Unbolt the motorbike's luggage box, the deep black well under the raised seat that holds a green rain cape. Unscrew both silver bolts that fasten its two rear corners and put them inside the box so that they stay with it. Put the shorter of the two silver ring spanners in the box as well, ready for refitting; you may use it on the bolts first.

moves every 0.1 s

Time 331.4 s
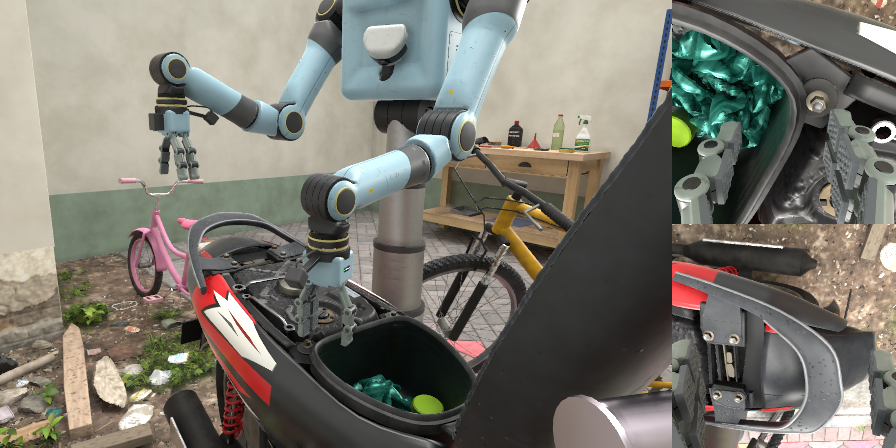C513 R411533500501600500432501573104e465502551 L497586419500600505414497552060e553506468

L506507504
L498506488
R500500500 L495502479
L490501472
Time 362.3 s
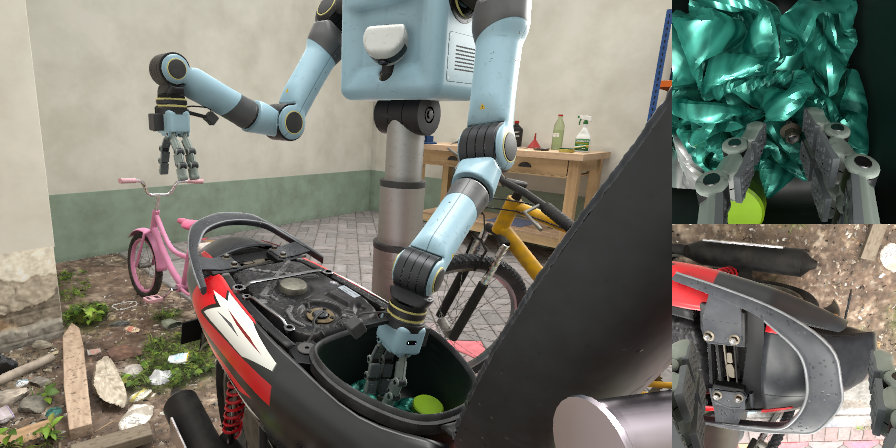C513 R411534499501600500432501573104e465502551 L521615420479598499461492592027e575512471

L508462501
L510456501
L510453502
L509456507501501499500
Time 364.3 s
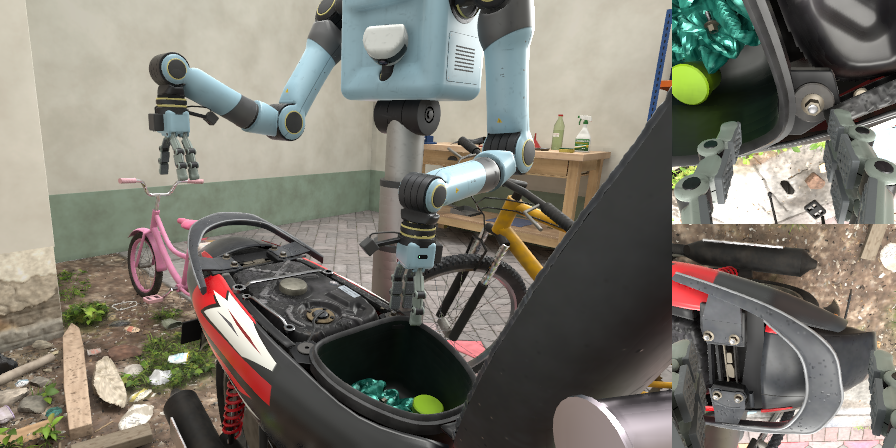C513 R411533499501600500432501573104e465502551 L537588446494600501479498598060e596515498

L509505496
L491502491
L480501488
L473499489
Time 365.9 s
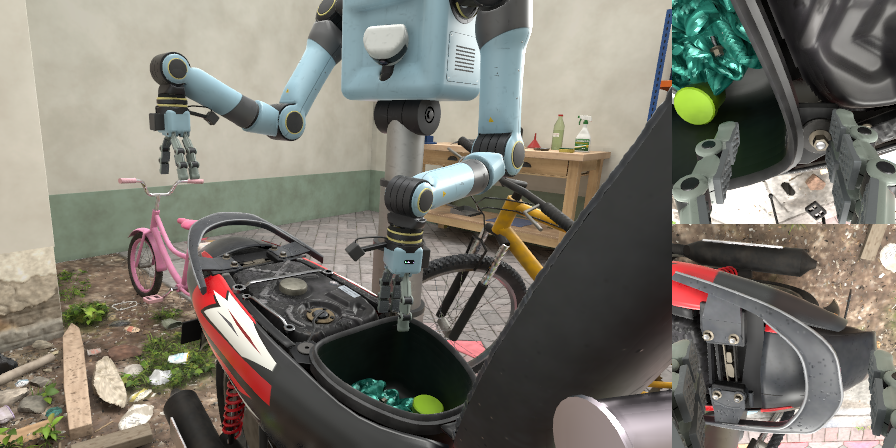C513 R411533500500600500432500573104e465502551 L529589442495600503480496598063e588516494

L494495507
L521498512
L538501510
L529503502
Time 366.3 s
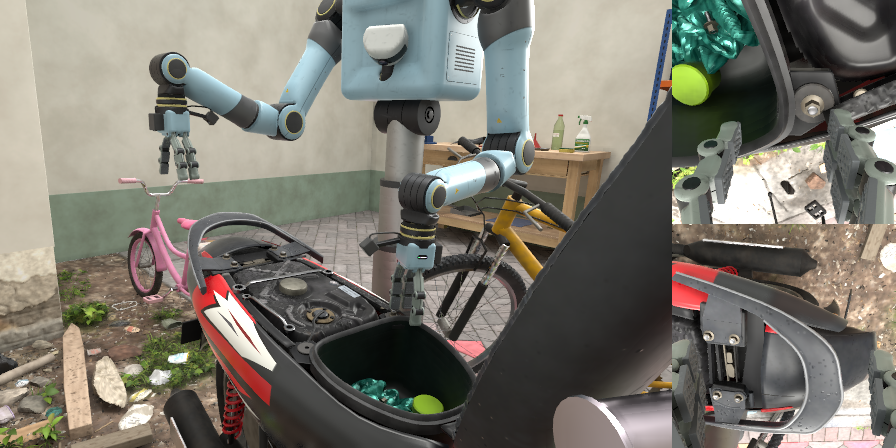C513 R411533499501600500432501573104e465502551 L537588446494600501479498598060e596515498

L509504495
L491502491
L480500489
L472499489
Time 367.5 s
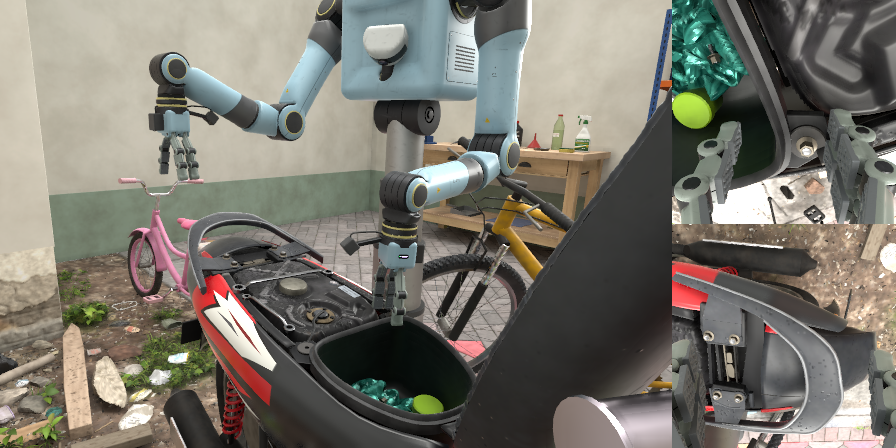C513 R411534499501600500432501573104e465502551 L527587444494600501479498598060e587516497

L541503507
L532504502
L509503495
L491502491
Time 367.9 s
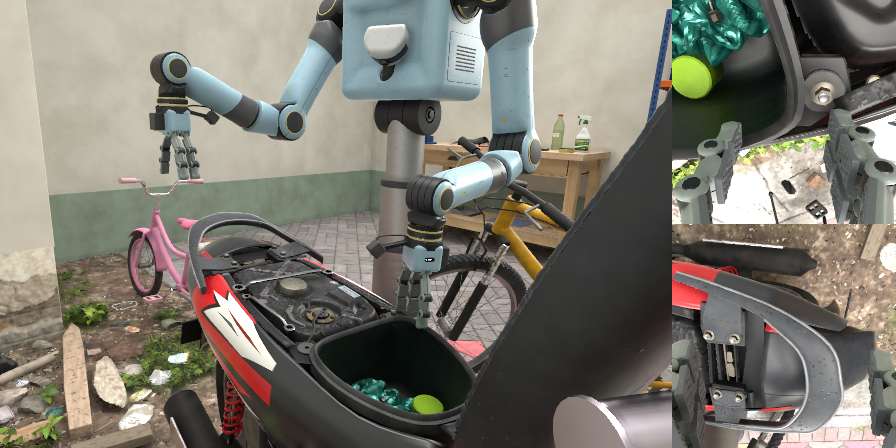C513 R411533500500600500432500573104e465502551 L538589445494600501479498598060e598515497

L480500489
L473498489
L471498490
L481497498
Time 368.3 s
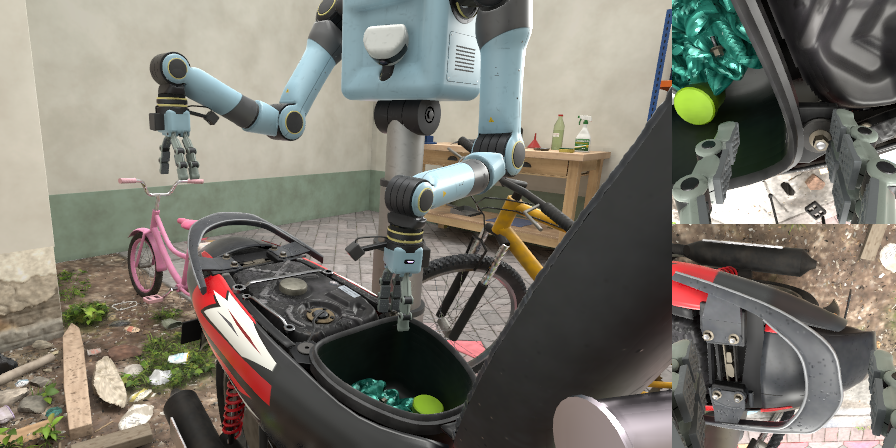C513 R411533500500600500432500573104e465502551 L528588442495600503480496598062e588516494

L494495507
L520497511
L539501510
L530503503
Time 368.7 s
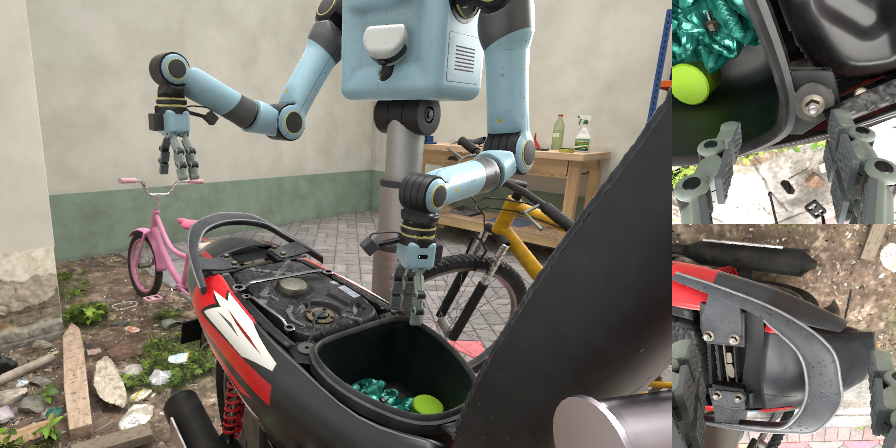C513 R411533500501600500432501573104e465502551 L537588446494600501479498598060e596515498

L509504496
L491502491
L480500488
L473499489
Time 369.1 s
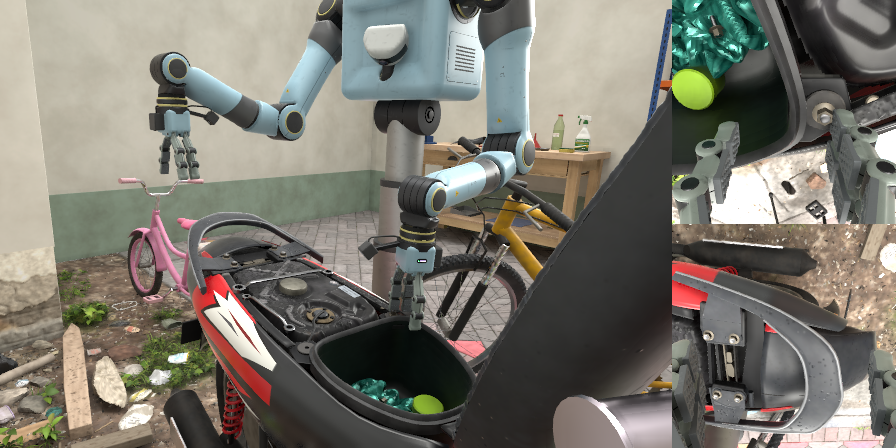C513 R411533500500600500432501573104e465502551 L533589443495600503480496598063e594515495

L471498490
L480496498
L494495507
L521498511
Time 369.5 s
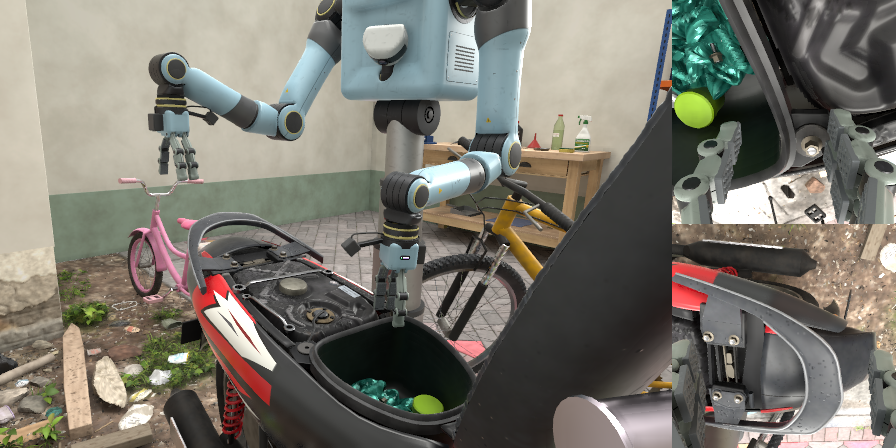C513 R411534499501600500432501573104e465502551 L528587444494600501480497598060e588516496

L539501510
L529503503
L508504496
L491503491
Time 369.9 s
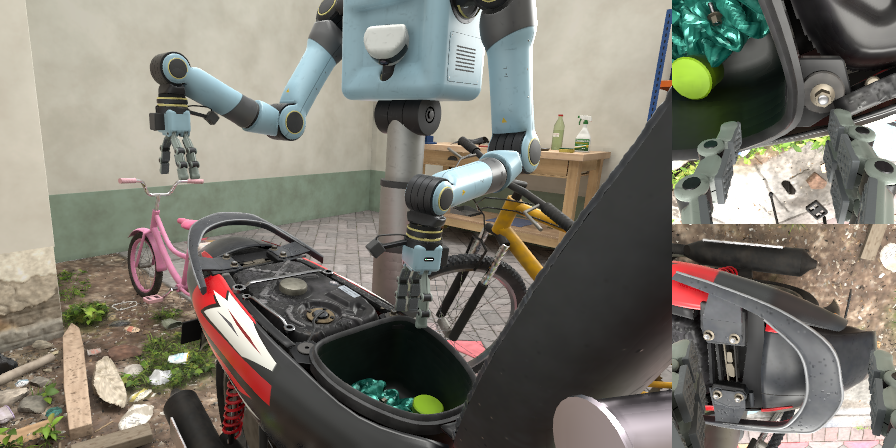C513 R411533499501600500432500573104e465502551 L537589444494600501479498598060e598515497

L481500489
L474498489
L471498490
L480496498
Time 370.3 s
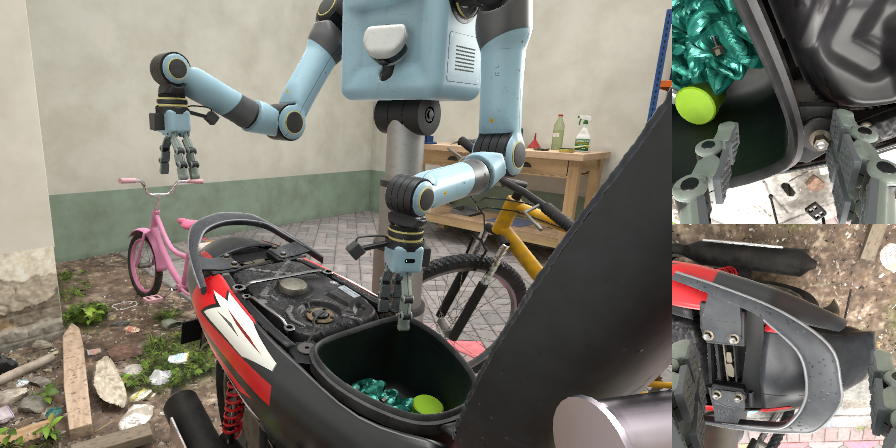C513 R411533500500600500432500573104e465502551 L529588442495600503480496598063e589516494

L494495507
L521498512
L539501510
L530504503
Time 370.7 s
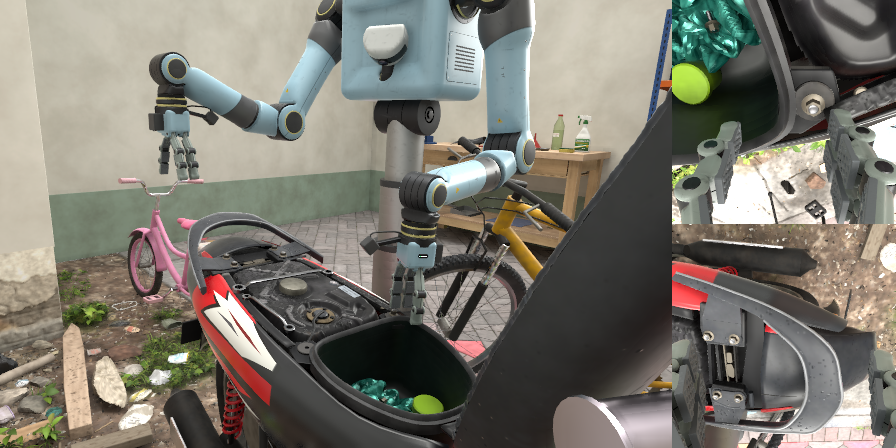C513 R411533500501600500432501573104e465502551 L537588446494600501479498598060e596515498

L509504496
L490502491
L480500488
L473499489
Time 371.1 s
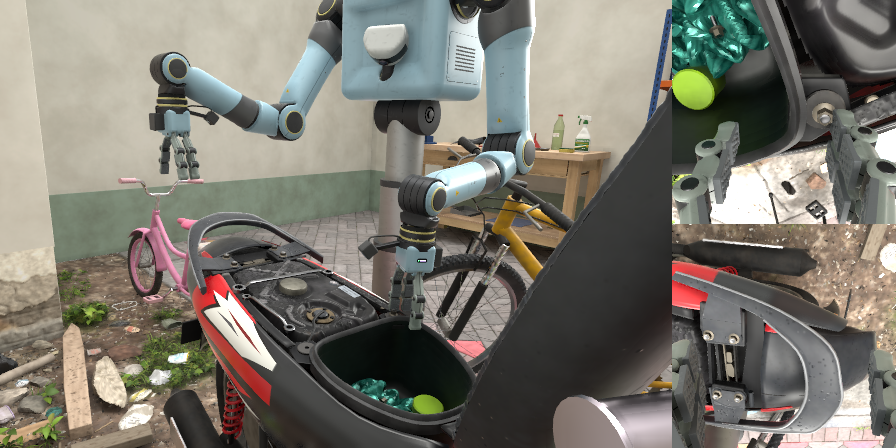C513 R411533500500600500432501573104e465502551 L534589443494600502480497598063e595515495

L471498490
L481496498
L495495507
L521498511
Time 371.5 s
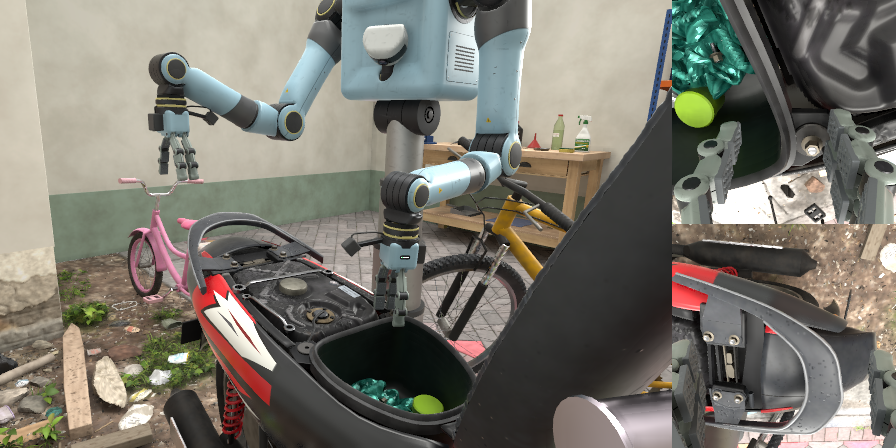C513 R411534499501600500432501573104e465502551 L528587444494600502480497598060e588516496

L539501510
L529503503
L508504496
L491502491
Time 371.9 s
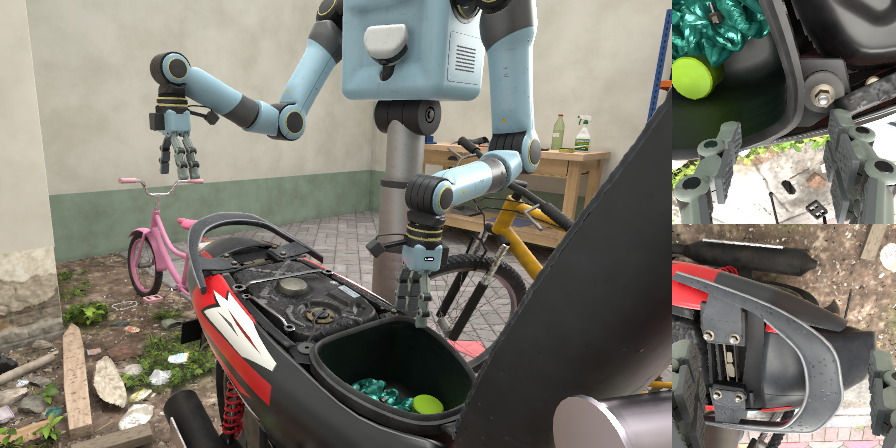C513 R411533499501600500432500573104e465502551 L537589444494600501479498598060e598515497

L481500489
L473499489
L471498490
L481496498
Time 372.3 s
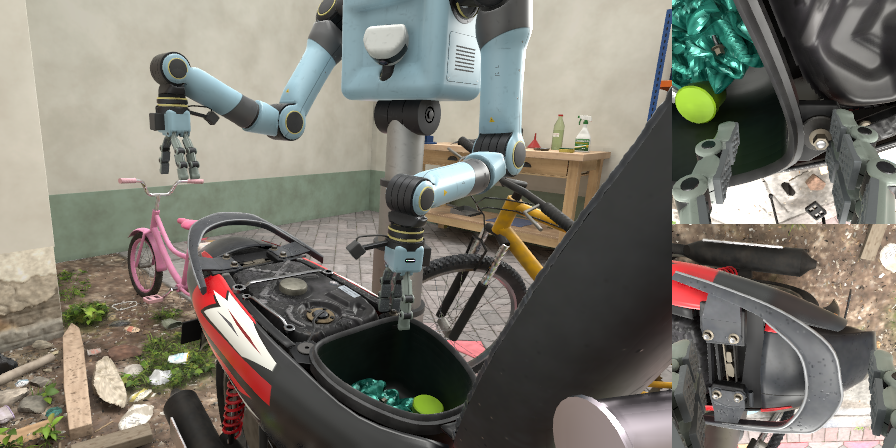C513 R411533500500600500432500573104e465502551 L528588442495600502480497598062e589516494

L493495506
L520498512
L539501511
L530503503
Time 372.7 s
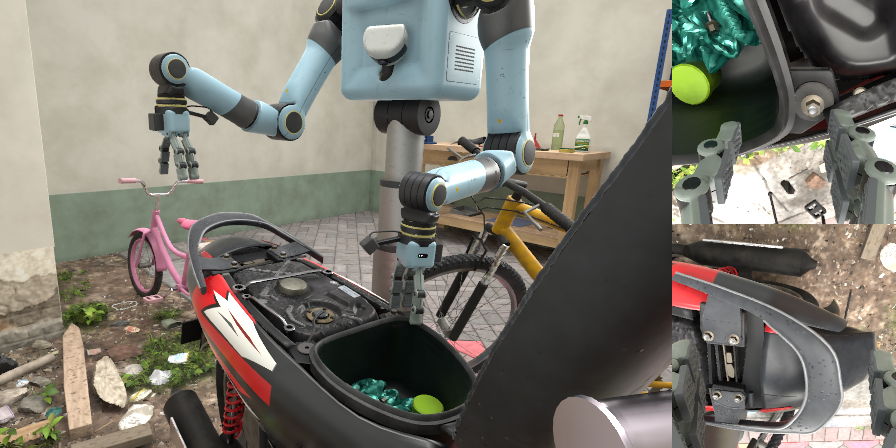C513 R411534500501600500432501573104e465502551 L535587445494600501479498598060e596515498

L509504496
L491503491
L481500489
L474499489
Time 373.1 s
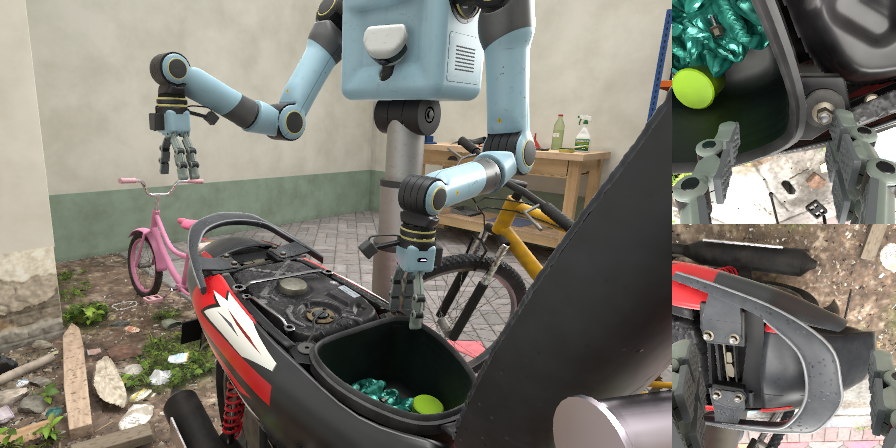C513 R411533500500600500432501573104e465502551 L533588443495600503480496598063e595515495

L470498490
L481496498
L496496507
L521498511
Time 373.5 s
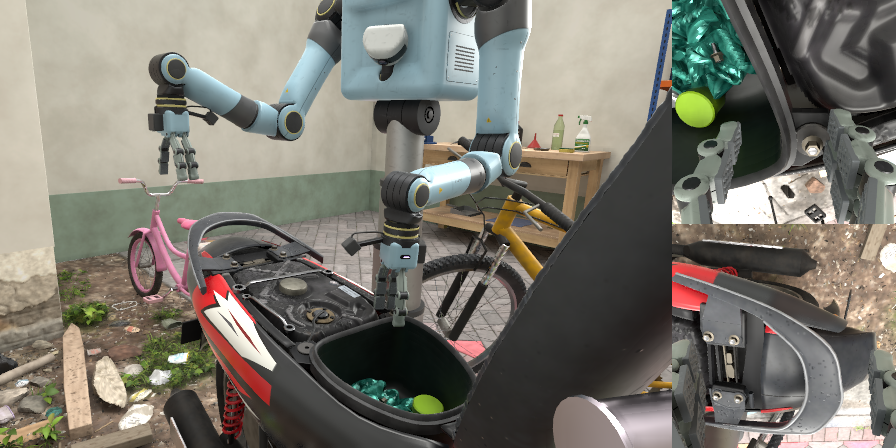C513 R411534499501600500432501573104e465502551 L528587444494600502480497598060e588516496

L539501511
L529503504
L509504496
L491502490
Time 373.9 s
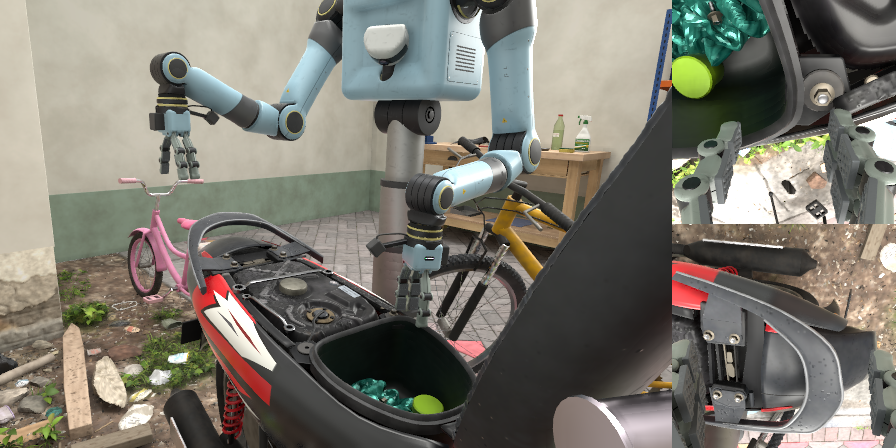C513 R411533499501600500432500573104e465502551 L537588444494600501479498598060e598515497

L481500488
L473499489
L471498491
L480496498
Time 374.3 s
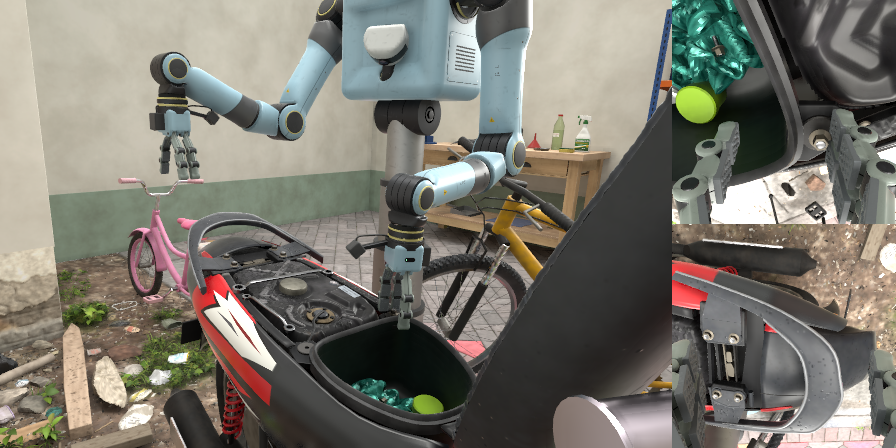C513 R411533500500600500432500573104e465502551 L528588442494600502480497598062e589516494

L490495506
L499497508
hold
L500500501
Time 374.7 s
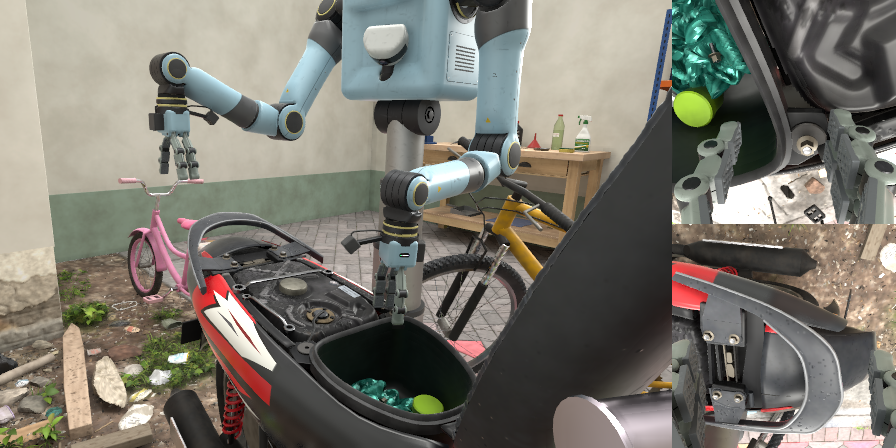C513 R411533500501600500432501573104e465502551 L527587444494600501479498598060e587516497

hold
L504500501
L522500505
L538501506
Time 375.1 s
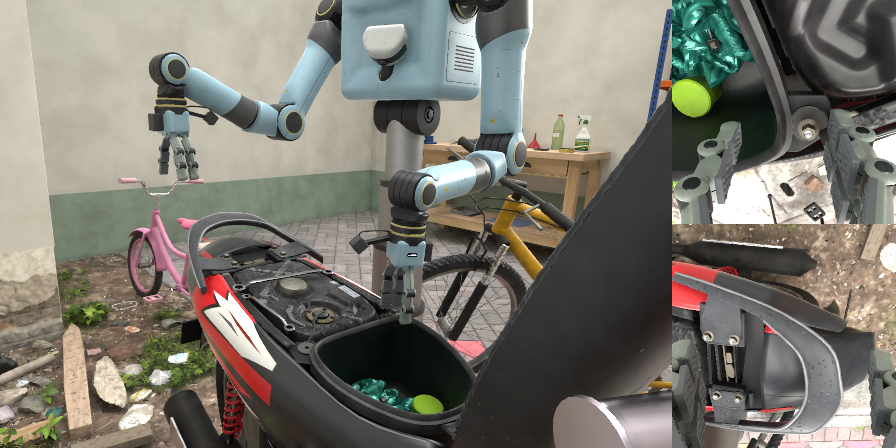C513 R411534499501600500432501573104e465502551 L533587445494600501479498598060e591516498

L529503502
L509504496
L491502490
L481500487
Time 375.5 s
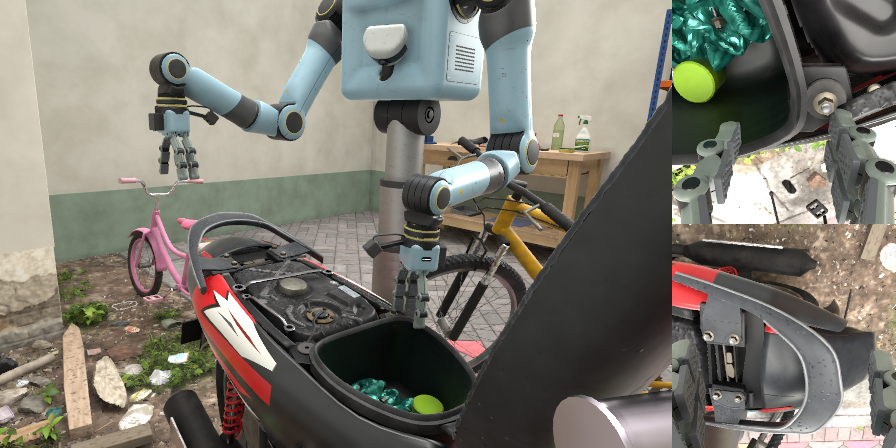C513 R411533500501600500432501573104e465502551 L536588444495600501479497598061e597515496

L474499489
L470498490
L480496498
L494495507
